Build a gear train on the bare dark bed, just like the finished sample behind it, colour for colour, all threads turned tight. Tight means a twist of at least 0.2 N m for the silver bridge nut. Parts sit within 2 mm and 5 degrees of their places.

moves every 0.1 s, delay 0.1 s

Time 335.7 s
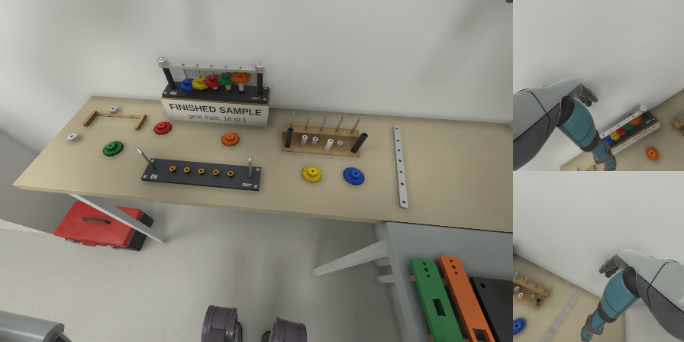C557 R599523325500600500516500599119t521486652i530630654m506630655e652470199 L470519356500600499484499401119t521514652i530370654m506370654e363510305

hold
Ri499500500m500498500
Ri497500500m500476498
Ri494500500m501446482
Ri493500499m502433454
Rm502451448
Rm502478462
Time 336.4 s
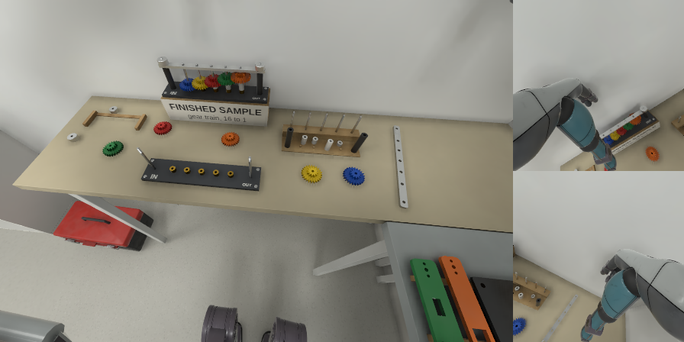C557 R599522325500600500516500599087t521486652i523626654m507560614e652470199 L470519356500600499484499401119t521514652i530370654m506370654e363510305

hold
Rm501498492
Rm500499494
Li499500500m500502500
Rm500500498 Li497500500m500524498
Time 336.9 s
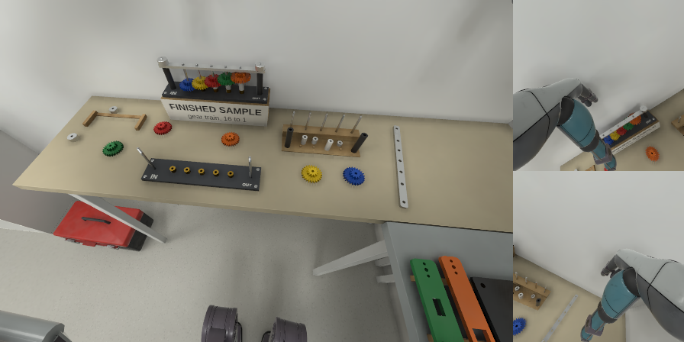C557 R599522325500600500516500599083t521486652i522625654m508554593e652470199 L470519356500600499484499401119t521514652i530370654m506370654e363510305

Li494500500m500554482
Li493500499m502567454
Lm503549448
Lm502522462
hold
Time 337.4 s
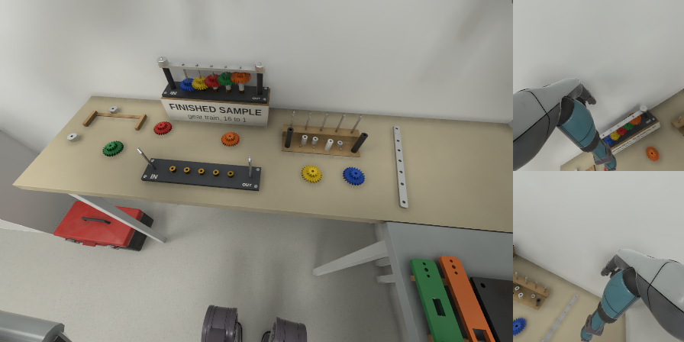C557 R599522325500600500516500599083t521486652i522625654m509554593e652470199 L470519356500600499484499401084t522514652i522374654m508444602e363510305

Lm500502492
Ri499499500 Li499501500m500500494
R500499500t500503501i499496500 L500499500t500497501i499504500
R500497500t500507501i500493500 L500497500t500493501i500507500
R500496500t500510501i500493499 L500497500t500490501i500507499
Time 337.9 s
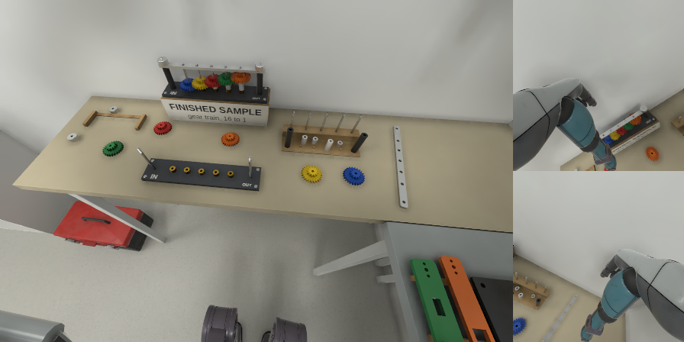C557 R599522325500600500516500599077t522489653i521619656m509554593e652470199 L470519356500600499484499401077t522511653i521381656m508445593e363510305

Rt500511501i500493499 L500498500t500489501i500507499
Rt500510500i500493499 Lt500490500i500507499
Rt500511500i500492500 Lt500489500i500508500
Rt500511500i500490500 Lt500489500i500510496
Rt500511500i500489500 Lt500490499i501511491
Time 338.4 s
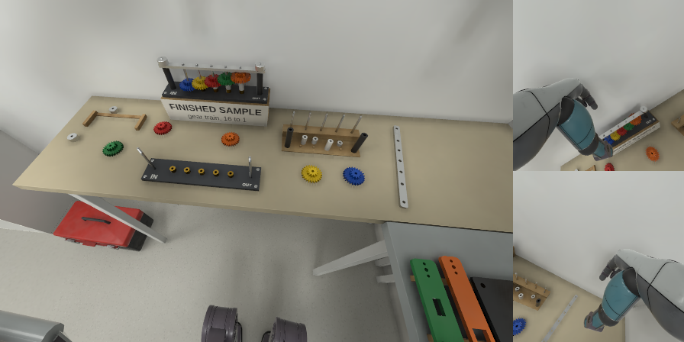C557 R599521325500600500516500599051t522508653i522604655m509554593e651470199 L470518356500600499484499401051t522492653i522397653m508445593e363510305

R500498500t500511500i500489500 L500498500t500490493i502510485
R500493499t500510500i500489500e499493499 L500493499t501489486i502509484e505506506
R500486499t500510500i501489500e498485498 L500485499t502490483i502509490e508506510
R500479499t500509500i501489500e498478497 L500479499t502494487i502509496e510502510
R500475499t500510500i501489500e497475497 L499475499t501494492i501503499e510496509
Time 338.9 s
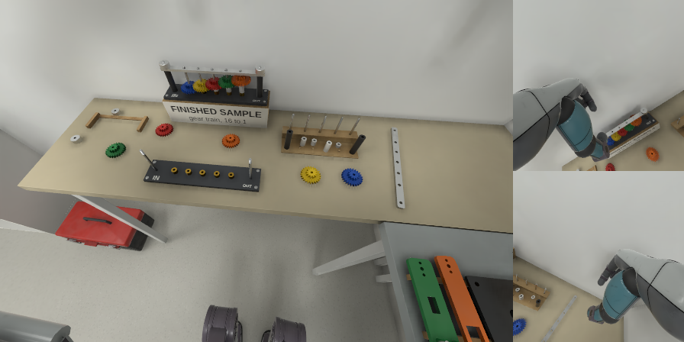C557 R599521326500600500516500599030t522522653i522589655m509554593e651469199 L471517357500600499484499401029t524477637i525411636m508445593e366516309

R500473500501500500500t500510500i500495500e497474497 L500474500i500503500e510492508
R500475500t500510500i501495500e497475498 L500475500i500502500e508489505
R500476500t500501499e497475498 L501476500t500498500e508487504
R500477500t500503499i501492499m500500497e497476499 L500477500t500497500e507487504
R500479500t500506498i501490498m500499496e498477499 L500479500501500500500t500495500e505488502
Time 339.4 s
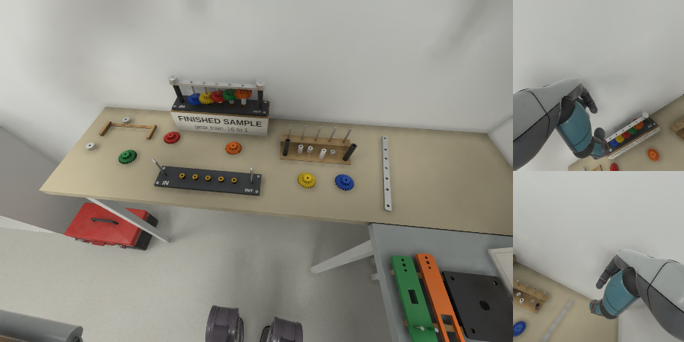C557 R599519329500600501516499599014t522532653i524578654m509554591e650469201 L471515360500600499484499401021t524472633i525415636m508445593e371523315

R500478500t500502500i500501500m500500501e498476499 L500478500t500498499i500503499m500501499e506487502
R500476500t500502501i499505501e497475499 L500476500t500497499i501505498m500501496e507485503
R500476500t500499501i500503501m500501502e497475499 L500477500t500499500i500500499m501500500e507485503
R500478500t500504499i500495499m500500497e498476499 L500478500i500498501m500500501e506485502
R500479500t500501500i500501500m499500500e498476499 L500479500e506485502
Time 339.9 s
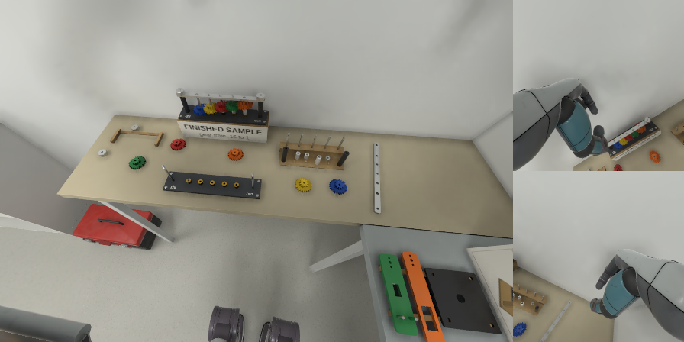C557 R600519332500600501516499599011t522535653i524578654m509554592e649467203 L471516362500600500484500401017t524469633i526416635m509446592e374527319

R500478500m500500501e498476499 L500478500m500500501e507486503
R500479500e498475499 L500480501e508488503
R500483501e498475500 L500483501e507489501
R500490502e499479501 L500490501499500501500e506495501
R501498501499500500500e500490502 L500498501e507503503
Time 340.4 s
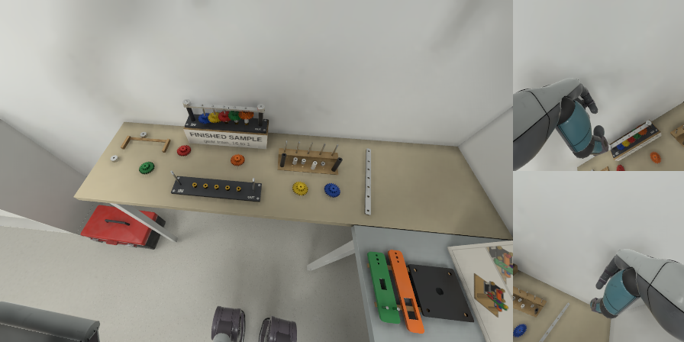C557 R600522336500600501516499599012t522535653i523581655m509554593e649467206 L472518366500600500484500401017t524469633i526415636m509446593e378534323

R501501501
L501501501
hold
hold
hold
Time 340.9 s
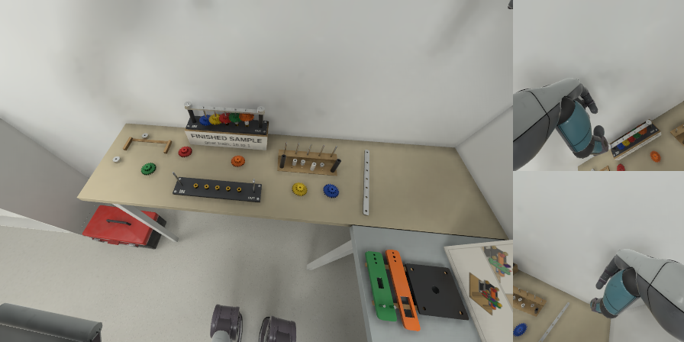C557 R601523336500600500516500599012t522535653i523581655m509554593e649467207 L472520366500600499484499401017t524469633i526415636m509446593e379536324

B496503500
B490509500
B482516500
B474523500
B467528500
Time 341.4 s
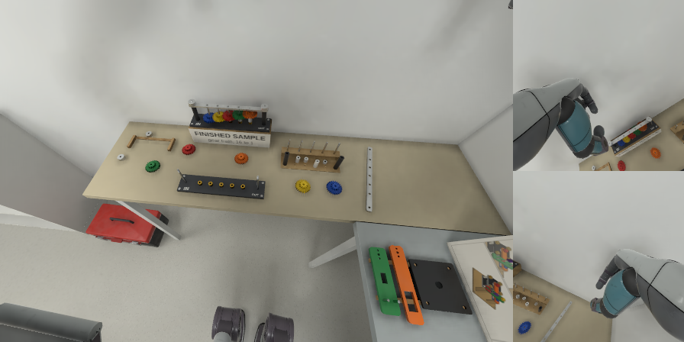C558 R601524336500600500516500599012t522535653i523581655m509554593e648467206 L472520366499600499484499401017t524469633i526415636m509446593e378535323

B462532500
B459535499
L500500500 B459536499
B459535499
B462533500
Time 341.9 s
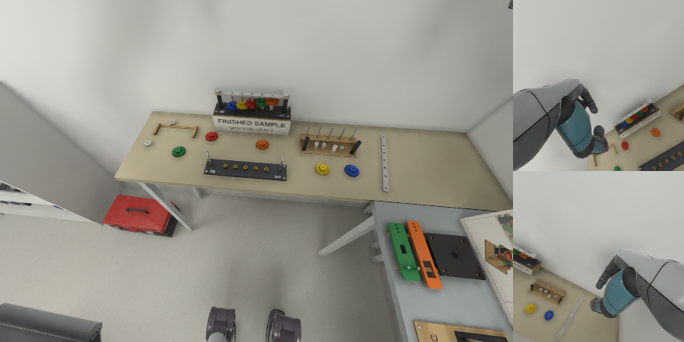C557 R601523336500600500516500599012t522535653i523581655m509554593e651467209 L472520366500600499484499401017t524469633i526415636m509446593e381536326

B465530500
B471525500
B477519500
B485513500
hold
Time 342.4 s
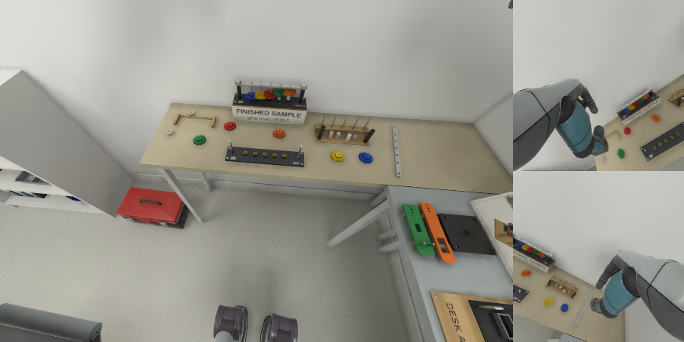C557 R601523336500600500516499599012t522535653i523581655m509554593e650467208 L472519366500600500484500401017t524469633i526415636m509446593e380536325

hold
hold
hold
R499499499
hold
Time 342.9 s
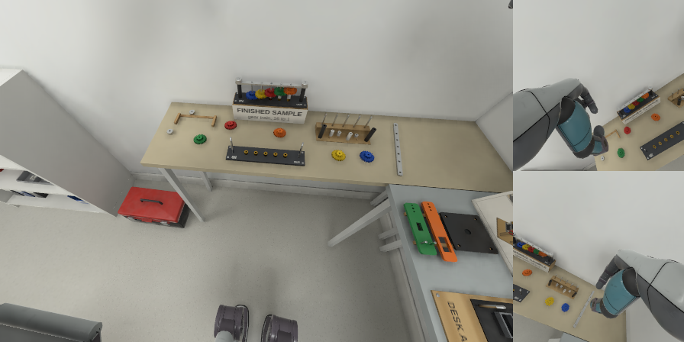C557 R601523336500600500516500599012t522535653i523581655m509554593e648467206 L472520366499600499484499401017t524469633i526415636m509446593e379535324

hold
hold
hold
hold
hold
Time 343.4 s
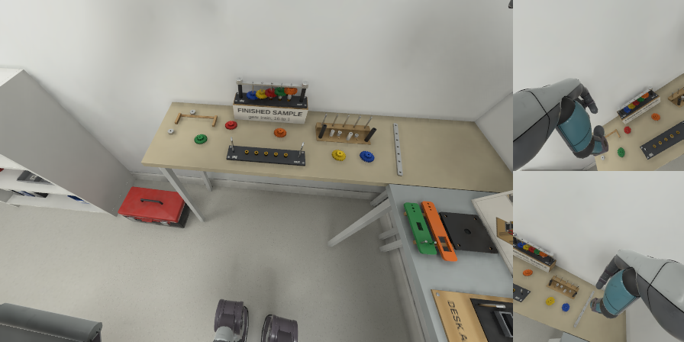C557 R601523336500600500516500599012t522535653i523581655m509554593e648467207 L472520366500600499484499401017t524469633i526415636m509446593e379535324

hold
R501500499
R504500499500501500500
R508500499501502501500
R512500499501503501500
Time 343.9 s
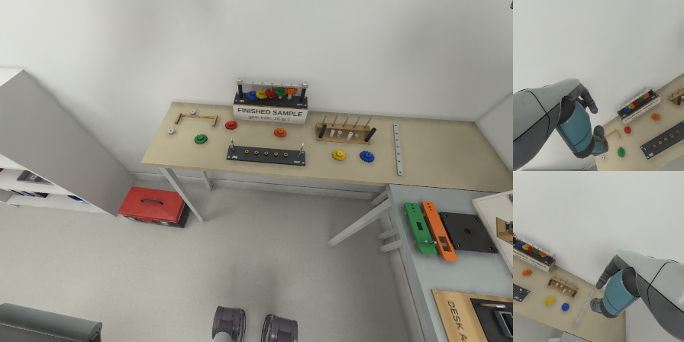C557 R602523335500600501517499599012t522535653i523581655m509554593e649468206 L472520366500600499484499401017t524469633i526415636m509446593e379536324

R515501498501503502500e505508491
R518501497501503502500e506509489
R521501496502504502500e507512487
R523502495502505502500e508514487
R525504495502506503500e509517486
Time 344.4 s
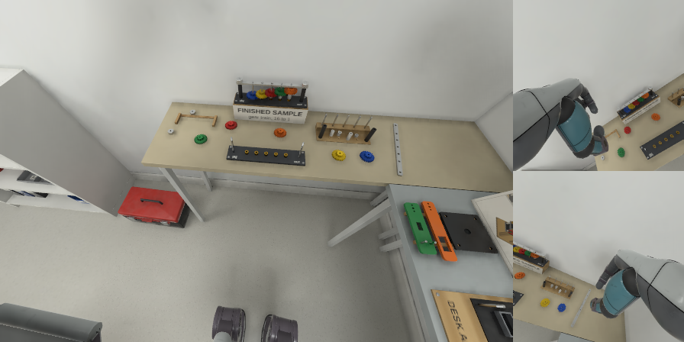C557 R613524334495600504525497597012t522535653i523581655m509554593e653474200 L472520366500600499484499401017t524469633i526415636m509446593e379536324

R527505495502506504500e509518486
R528507495502506504500e510520486
R529509495502506504500e510523486
R529511494502506504500e510525486
R529514495502507505500e511528487
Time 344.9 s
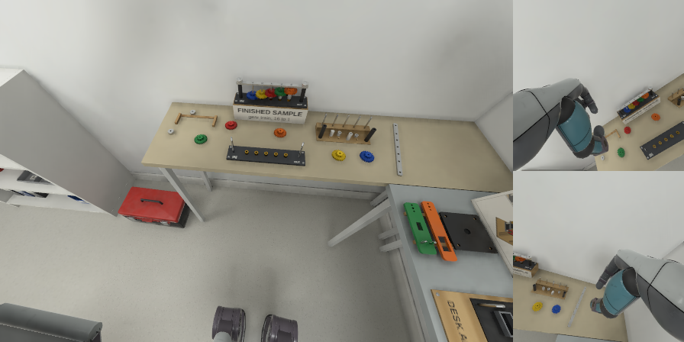C557 R625528331488599508534496594012t522535653i523581655m509554593e658486193 L472520366500600499484499401017t524469633i526415636m509446593e379536324

R528515496502507506500e511530489
R526519497501506506500
R523521498501505506500
R520523500501505506500
R517526502501505506500e510538498
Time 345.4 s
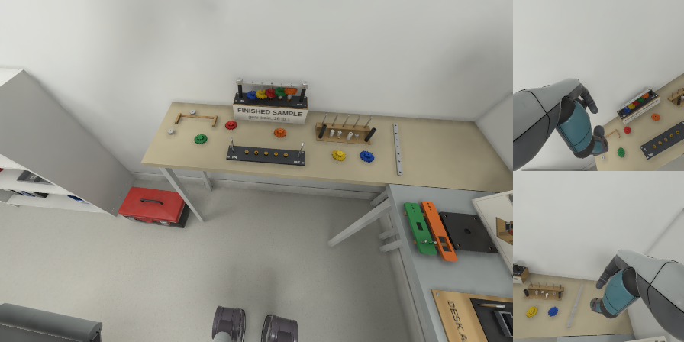C557 R638537331478597513544498590012t522535653i523581655m509554593e664503188 L472520366500600499484499401017t524469633i526415636m509446593e379536324

R514527504501504506500e509538502
R510529507501503506500e508539506
R505530510501503506500e507538509
R500532513500502506500e507541513
R495531516500501506500e506539517
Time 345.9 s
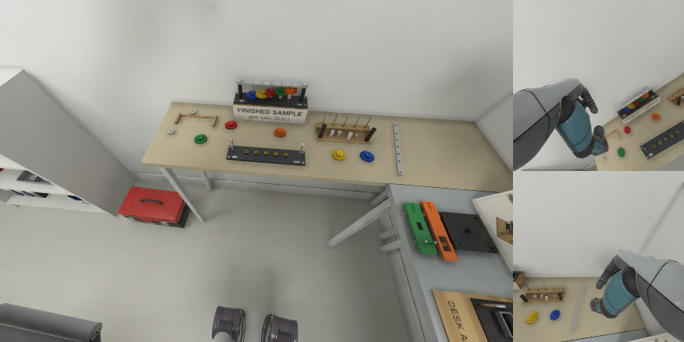C557 R641552335467593516549502587012t522535653i523581655m509554593e668523191 L472519366500600499484499401017t524469633i526415636m509446593e379535324

R490533519499500505500e504539521
R484535521499498503500e503538526
R479537523499496501500e501536530
R474538525499494499500e500532531
R469536527499493498500e498530536
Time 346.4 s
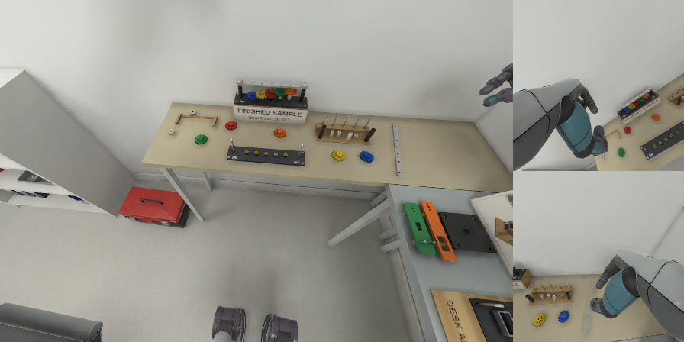C557 R632570346462592513544506589012t522535653i523581655m509554593e669543205 L472520366499600499484499401017t524469633i526415636m509446593e379536324

R465532528499492497500e497526537
R462530528499492497500e495523539
R459527527500492496500e493520540
R457523526500491495500e492515540
R456521524500491494500e491511540
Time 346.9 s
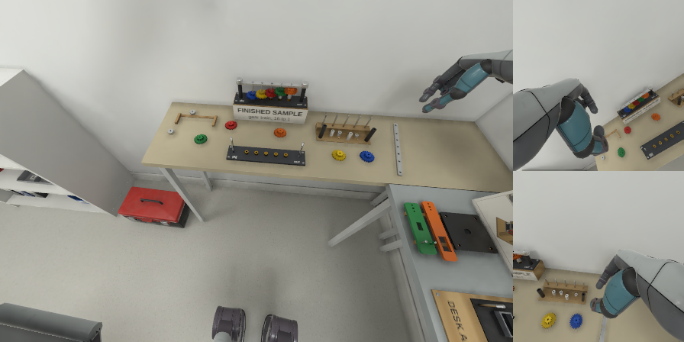C557 R613585360467594506531505595012t522535653i523581655m509554593e666554226 L472520366499600499484499401017t524469633i526415636m509446593e379535324

R457517524501491494500e490507540
R457515522501491494500e489505539
R459512521501491494500e489502537
R460510519501492493500e488499537
R462508517502492493500e488497534
